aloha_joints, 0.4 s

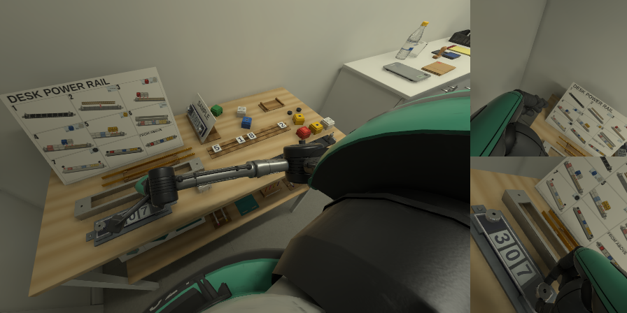R joints 40 29 -70 116 14 -79 58, 395 19 39, 1 0 -100, 95 31 1, 13, tips 14 27 125, 15 65 126, 7 45 69, -10 41 62, -21 41 55. L joints 73 112 -36 123 116 -63 81, 382 328 486, 34 -75 -57, -79 -55 25, 96, tips 15 12 123, 21 -106 124, 4 -106 125, -13 -107 122, -28 -104 102. Torso joints 336. Base. Head -34 49. Camera 83 -44 537, 51 -37 -78, -57 -82 2
[1.281, 1.952, -0.635, 2.142, 2.032, -1.091, 1.411, 1.00, 0.015, 0.012, 0.123, 0.021, -0.106, 0.124, 0.004, -0.106, 0.125, -0.013, -0.107, 0.122, -0.028, -0.104, 0.102, 0.695, 0.506, -1.228, 2.024, 0.243, -1.372, 1.007, 0.14, 0.014, 0.027, 0.125, 0.015, 0.065, 0.126, 0.007, 0.045, 0.069, -0.010, 0.041, 0.062, -0.021, 0.041, 0.055, 0.336, 0.000, 0.000, 0.000, -0.601, 0.853]

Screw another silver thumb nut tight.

[1.281, 1.952, -0.636, 2.142, 2.032, -1.091, 1.410, 1.00, 0.015, 0.012, 0.123, 0.021, -0.106, 0.124, 0.004, -0.106, 0.125, -0.013, -0.107, 0.122, -0.028, -0.104, 0.102, 0.695, 0.505, -1.228, 2.023, 0.242, -1.374, 1.008, 0.09, 0.000, 0.031, 0.125, 0.031, 0.062, 0.126, 0.006, 0.045, 0.068, -0.010, 0.041, 0.061, -0.021, 0.041, 0.055, 0.336, 0.000, 0.000, 0.000, -0.601, 0.853]
